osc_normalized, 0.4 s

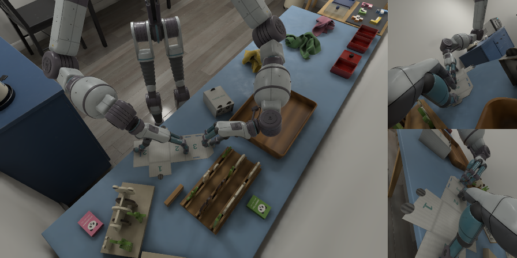R 640 -93 796, 24 -4 -97, 21 98 1, 119, tips 22 -45 130, 30 160 130, 6 160 131. L 655 112 831, -5 -56 -83, 7 83 -56, 13, tips 22 -41 153, 30 -75 154, 6 -75 154. Base. Camera 1099 -62 1631, -54 13 -83, 23 97 0

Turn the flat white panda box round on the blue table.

[0.000, 0.003, 0.079, 0.000, 0.000, 0.000, -1.00, -0.001, 0.052, 0.064, -0.005, -0.056, 0.050, 0.000, -0.053, 0.059, 0.000, 0.000, 0.000, 0.000, 0.000, 0.000, 0.78, 0.000, 0.000, 0.000, 0.000, 0.000, 0.000, 0.000, 0.000, 0.000, 0.000, 0.000, 0.000]
